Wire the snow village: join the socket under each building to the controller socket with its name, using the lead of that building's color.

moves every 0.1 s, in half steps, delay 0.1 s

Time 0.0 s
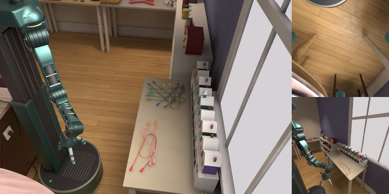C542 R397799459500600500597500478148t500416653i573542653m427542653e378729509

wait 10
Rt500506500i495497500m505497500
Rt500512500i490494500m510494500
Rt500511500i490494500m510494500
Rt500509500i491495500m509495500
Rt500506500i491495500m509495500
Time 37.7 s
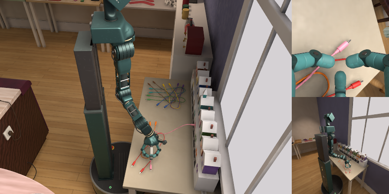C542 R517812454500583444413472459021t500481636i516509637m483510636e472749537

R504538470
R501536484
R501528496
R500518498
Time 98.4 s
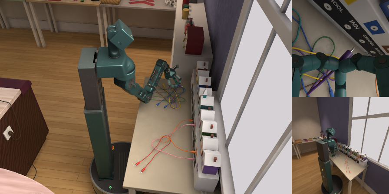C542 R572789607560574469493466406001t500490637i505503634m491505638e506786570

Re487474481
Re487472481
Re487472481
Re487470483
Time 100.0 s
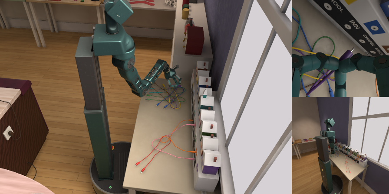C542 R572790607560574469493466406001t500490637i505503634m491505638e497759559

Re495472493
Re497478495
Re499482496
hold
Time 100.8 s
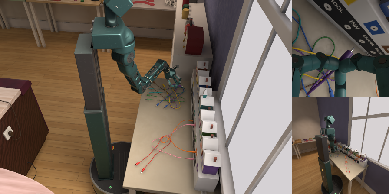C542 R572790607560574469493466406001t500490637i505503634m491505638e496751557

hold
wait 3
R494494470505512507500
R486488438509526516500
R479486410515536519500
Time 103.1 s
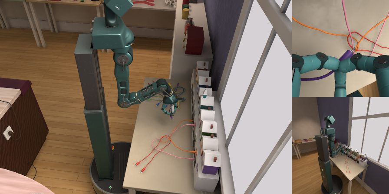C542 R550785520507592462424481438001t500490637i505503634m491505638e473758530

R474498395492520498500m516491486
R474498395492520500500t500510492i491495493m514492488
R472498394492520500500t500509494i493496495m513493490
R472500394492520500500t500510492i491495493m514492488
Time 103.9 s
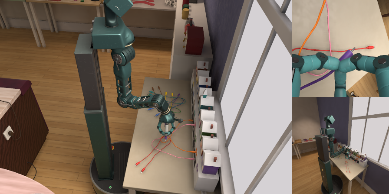C542 R538785477496589454410477463001t500490638i505503634m491505638e475758531

R475500422494504501500t500509494i493496495m512493490
R480500439
R485500452
R491498474498500502500
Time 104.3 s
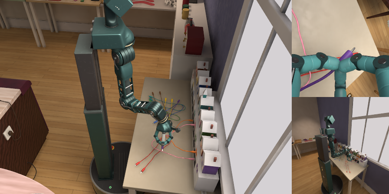C542 R533785460494587451409476467001t500490638i505503635m491505638e479757526

hold
R500498500
hold
hold
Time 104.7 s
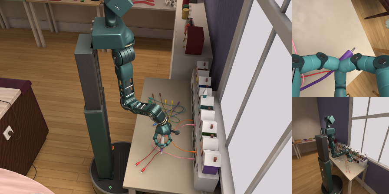C542 R532785457494587451409475467001t500490638i505503635m491505638e480757525

hold
R495502495498480500500
R492504488494460499500
R497508475492444498500
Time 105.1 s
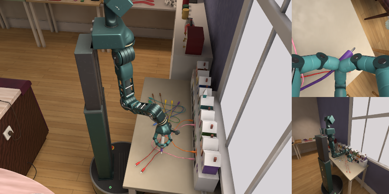C542 R531785456496586450411474463001t500490638i505503635m491505638e480757525

R509512465492436498500t500509493m513492489
R523512456492430498500t500510492i491495493m514492488
R535514450493428496500t500511492i490494492m515491487
R544514445493428495500t500512491m516491486
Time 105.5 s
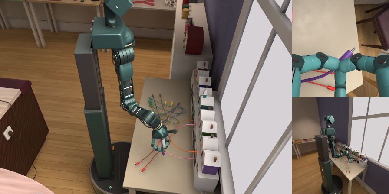C542 R533787450519583448434472431001t500490638i505503635m491505638e480757521

R552514445493428495500
R560514445491428494500
R566514446493430493500
R573512451495434493500
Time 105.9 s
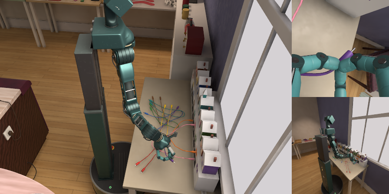C542 R546790438549579463480469407001t500490638i505503635m491505638e489751499

R576510458497438493500
R569508469497450493500
R559506479499462496500
R547504489498472498500
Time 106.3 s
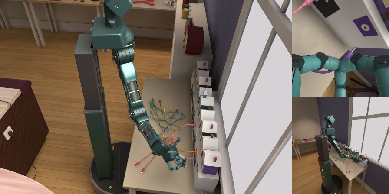C542 R560792431563576482513468406001t500490638i505503635m491505638e497741484

R538500493498480498500
R521500498500490498500
R508500500t500509494i493496495m512493490
hold
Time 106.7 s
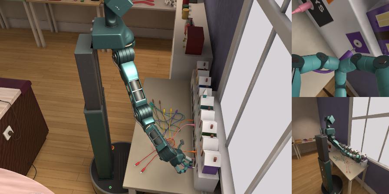C542 R568792429566574492526467409001t500490638i505503635m491505638e504731476

hold
R506498501501500506500
R512498500500498510500
R515498499
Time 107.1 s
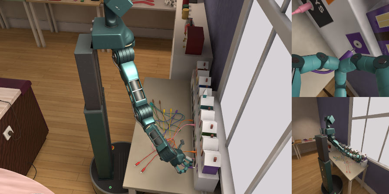C542 R568792430565575492527467409001t500490638i505503635m491505638e505731475

R511502496
R509502496
R507504495
R507502497
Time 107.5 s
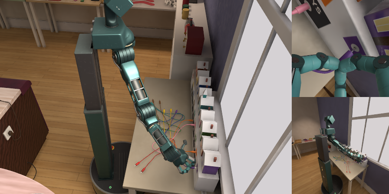C542 R571792429563577493528468410001t500490638i505503635m491505638e508727473

R508498500
R508498502
R508498500
Rt500510493i492495494m514492489
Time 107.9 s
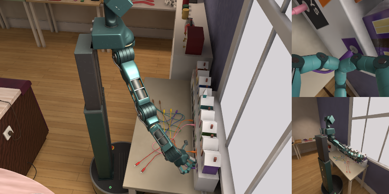C542 R572793429563577493528468410001t500490638i505503635m491505638e509726473

Rt500511492i491495493m515491488
Rt500512491i489494491m516491486
hold
R504498499500500498500t500513489i487493489m518489484
R506498499500500490500t500515487i485491486m521488480
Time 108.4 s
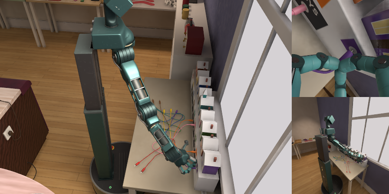C542 R572793429563577493528468410001t500490638i505503635m491505638e509725472

R511498498498500481500t500516487
R513500498497502475500
R519498498497502475500
R525494497498500481500
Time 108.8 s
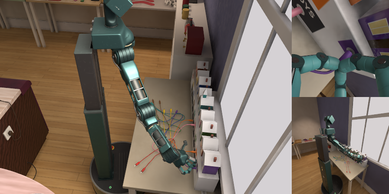C542 R573793429570571492525465410000t500490638i505503634m491505638e507727473

R531492498
R535490497
R541490498
R543490498
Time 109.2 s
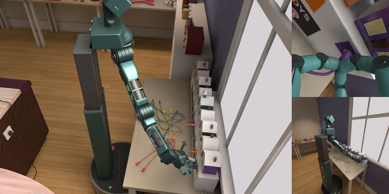C542 R575793428575566492522464409001t500490638i504502634m491505638e507726472

R541492498
R523494498
R504498501
R502498500
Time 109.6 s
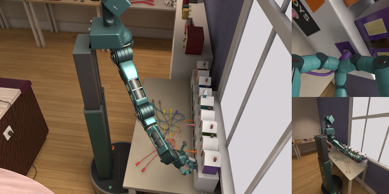C542 R575793428575566491521464409001t500490637i504502634m491505638e507726472

R502498500
hold
hold
R502498500t500514488i488493488m519489482
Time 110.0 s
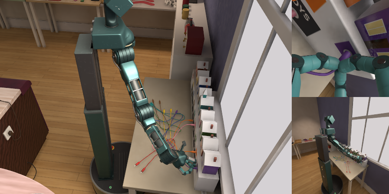C542 R574793428576565491522462410001t500490638i504502634m491505638e505728473

Rt500505493i497498495m510494490
R500498500t500495498i508505501m498501496
R498496502t500491500i512507503m493504499
R496492501t500491500m492505499
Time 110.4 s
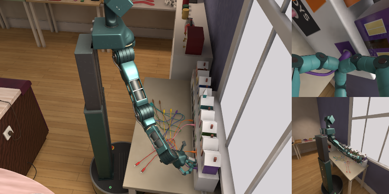C542 R575793428576565491522462410002t500489636i505503633m491505637e505728473

R491488502i507504502m493504501
R489478502t500499500m497502501
R480472506496498499500
R470482518484484499500m501500500
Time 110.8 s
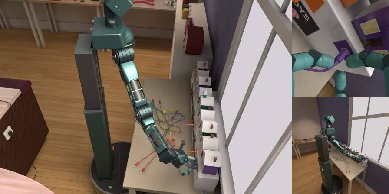C542 R573789429576564491522462410022t500480636i516509636m483510637e503732476

R456496534468468498500
R448506547455456499500
R442510556449448500500
R441514562450442504500
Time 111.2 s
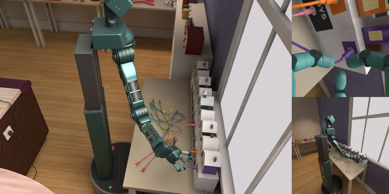C542 R565788434578562493537446425021t500481637i516509636m484510636e498741484

R442518564452438507500
R442522566457436512500
R438528567460434515500
R433534568465432520500
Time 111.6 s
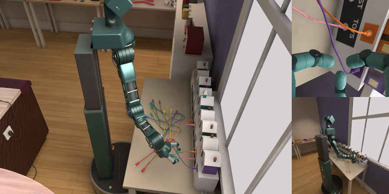C542 R553791448576565505563429469021t500481637i516509636m484509636e491750498

R429538569471430523500
R423540566478430528500
R418542565485430532500
R411540560493430537500
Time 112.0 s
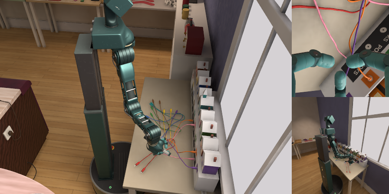C542 R538799462558579523577439518021t500481637i516509636m484509636e487754509

R405538556498432540500
R400532551504434542500
R399528547510438543500
R405518538514446542500
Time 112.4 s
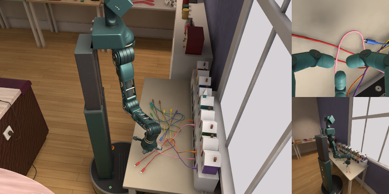C542 R517807474519590539573460556021t500481637i516509636m484509636e484756517

R416510530515454538500
R430504525515464529500
R445502518512472523500
R467500510507484514500
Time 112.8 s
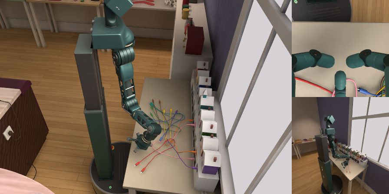C542 R498810481481586548559471575021t500481637i516509636m484509636e482757521

R487500504
hold
hold
hold
B497500493
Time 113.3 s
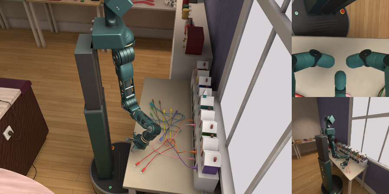C542 R494810482473583549556472578021t500481637i516509636m484509636e481757522

B492500481
B486500465
B480501451
B475501439
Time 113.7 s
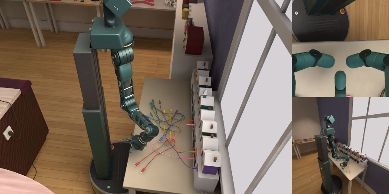C542 R488810480476583551561472574021t500481637i516509636m484509636e476757519

R496500500 B472502431
B470502426
B468502422
B467502422
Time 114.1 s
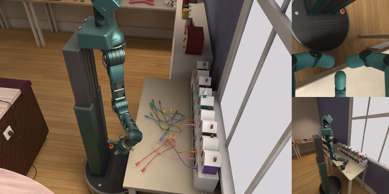C542 R468810475485583554572472563021t500481637i516509636m484509636e465757516

B468502422
B470502427
B473502435
B478501446
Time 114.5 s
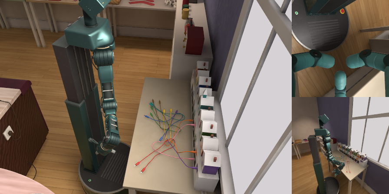C542 R440810474499583556585471544021t500481637i516509636m484509636e446757515

B483501459
B488501473
B494501487
R504500498 B499500500
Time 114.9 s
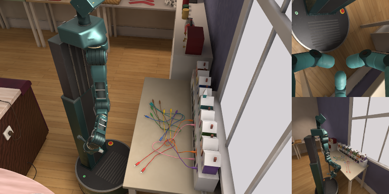C542 R428810476505583556589471534021t500481637i516509636m484509636e440757516

B501500509
B500500517
B500500524
B500501532
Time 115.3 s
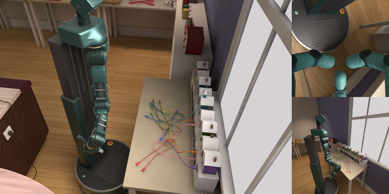C542 R430810476504583556589472536021t500481637i516509636m484509636e440757516

B500501539
B500501546
B500501552
B500501557
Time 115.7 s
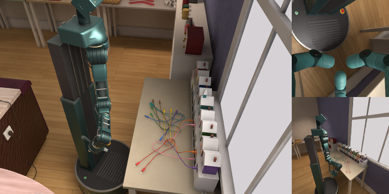C542 R436810477498583556585472545021t500481637i516509636m484509636e442757518

R500500502500498500500 B500501563
B500501569
B500501574
B499501578
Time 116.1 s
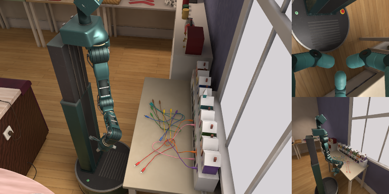C542 R446810481488583555575472560021t500481637i516509636m484509636e445757522

B499501581
B500501584
B500501587
R502500500 B500501588
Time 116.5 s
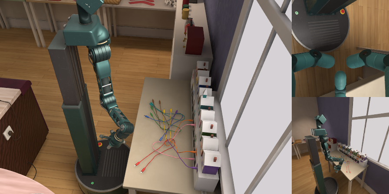C542 R459810489474583550557472577021t500481637i516509636m484509636e448757529

B499501589
B499501590
B499501590
B500501590
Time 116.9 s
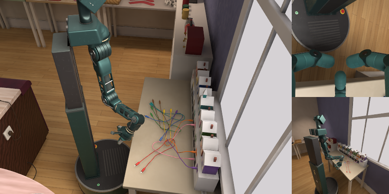C542 R469810498463583543539472588021t500481637i516509636m484509636e449757534

B500501588
B499501585
B499501582
B499501579
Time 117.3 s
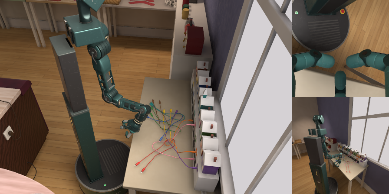C542 R478810513453583531513472595021t500481637i516509636m484509636e448757543

B499501575
B499501570
B499501565
B499501560
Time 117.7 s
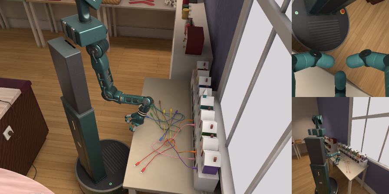C542 R481810524448583522495472596021t500481637i516509636m484509636e447757547

B499501554
B500501548
R499498498 B500501540
B499501533
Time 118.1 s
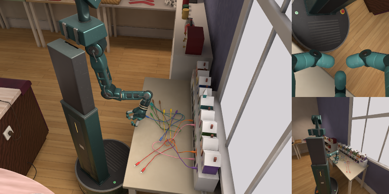C542 R483810533445583513480472594021t500481637i516509636m484509636e445757551

B499501526
B499501520
B499501512
B501501502
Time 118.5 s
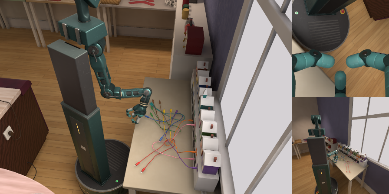C542 R483810538444583509472472592021t500481637i516509636m484509636e444757552

B509501491
B521501474
R503502501498502501500 B535500452
B547498431
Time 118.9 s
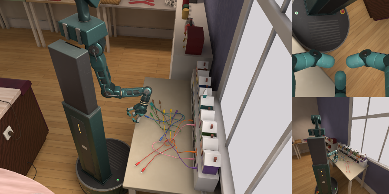C542 R485809541445583510473471592021t500481637i516509636m484509636e448757558

B557496419
B563494413
B566493410
B566493412
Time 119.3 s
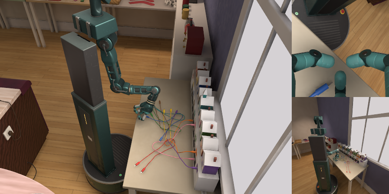C542 R497810547447583518490472595021t500481637i516509636m484509636e462757568

B563493420
B557494429
B548495441
B536496457
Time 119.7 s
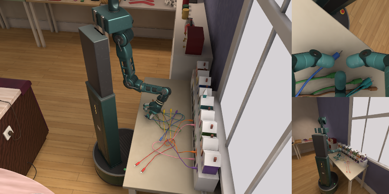C542 R514810551452582530511472595021t500481637i516509636m484509636e484757579

B523496474
hold
R496498499
hold
